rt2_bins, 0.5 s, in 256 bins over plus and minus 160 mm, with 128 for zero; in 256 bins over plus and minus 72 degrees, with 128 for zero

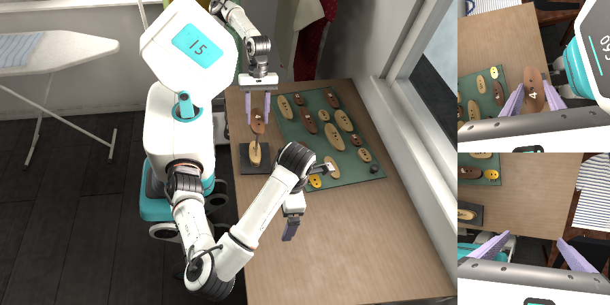R 320 -339 1092, 0 0 -100, 0 -100 0, 128. L 307 48 1053, -2 -39 -92, -100 5 0, 51. Base. Camera 159 -687 1866, 3 59 -80, 100 -8 -2

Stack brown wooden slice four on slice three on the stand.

0 128 128 128 128 128 128 0 129 128 73 128 128 128 179 128 128 128
